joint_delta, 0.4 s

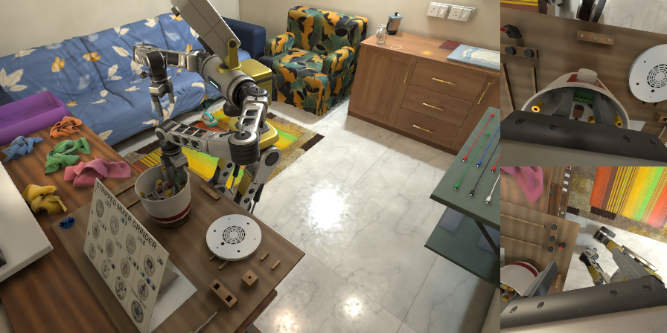R joints 98 40 -74 129 -72 102 -44, 300 -121 289, 0 0 -100, -71 -70 0, 102. L joints 97 55 -99 118 -88 85 72, 388 211 181, 0 0 -100, -17 98 0, 33. Torso joints 398. Base. Camera 546 1040 927, -37 -65 -67, -86 52 -3

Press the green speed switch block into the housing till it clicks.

R499499499498499500499500 L484500493500481484501467 B500500500
